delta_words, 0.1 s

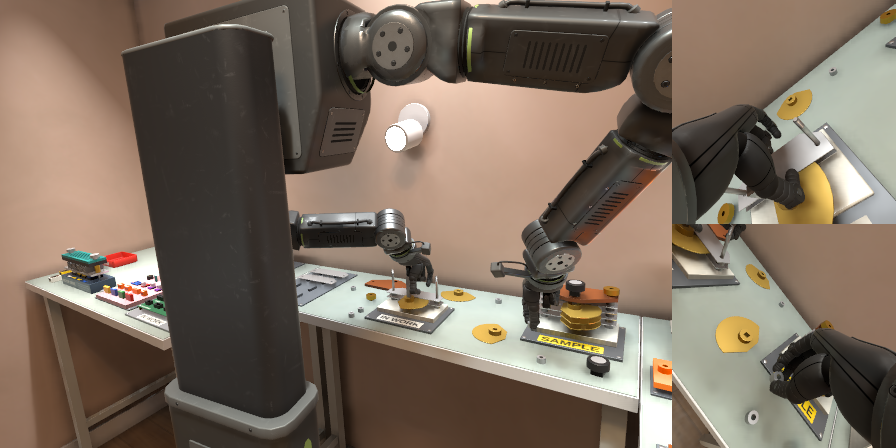R 344 362 709, 0 100 0, 34 0 94, 7, tips 12 30 104, 20 51 105, 5 49 105, -8 35 49, -18 35 44. L 183 373 925, 8 100 -5, -59 0 -81, 29, tips 13 -11 91, 13 -68 92, 5 -37 56, -8 -35 49, -18 -34 44. Base. Camera 425, -2 20 98, 100 8 0

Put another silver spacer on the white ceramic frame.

R left 44 up 24 away 63 ccw 2 close 7t501508497i499496498m500496498r500501499l500500500 L left 1 up 47 away 2 cw 1 open 2t500500500i499498500m500500505r500502503l500501504 B500500500
